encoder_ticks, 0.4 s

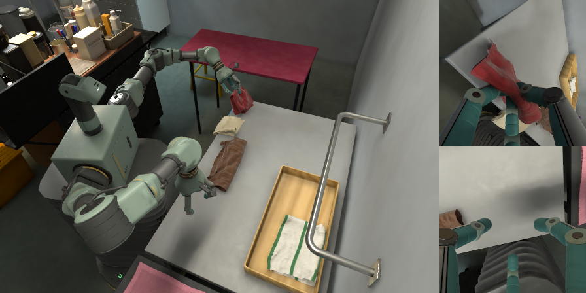R joints 138 37 -120 122 -83 89 19, 378 -170 958, 0 0 -100, -91 -41 0, 69, tips 0 -43 146, 37 21 146, -37 21 147. L joints 105 86 -107 79 -67 66 -62, 511 538 869, 59 -45 -66, 66 -20 73, 1, tips 0 11 146, 7 -4 145, -5 -4 145. Torso joints 207. Base. Camera 528 -681 1769, -7 68 -73, 100 6 -4
3623,2473,683,3431,1106,3066,2263,69,0,-43,146,37,21,146,-37,21,147,3243,3025,826,2946,1283,2793,1344,1,0,11,146,7,-4,145,-5,-4,145,207,0,0,2048

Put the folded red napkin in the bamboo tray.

3621,2473,683,3434,1105,3063,2267,69,0,-43,146,37,21,146,-37,22,147,3374,2957,777,2907,1116,2908,1524,0,0,-1,140,-6,3,137,7,5,136,209,0,0,2048
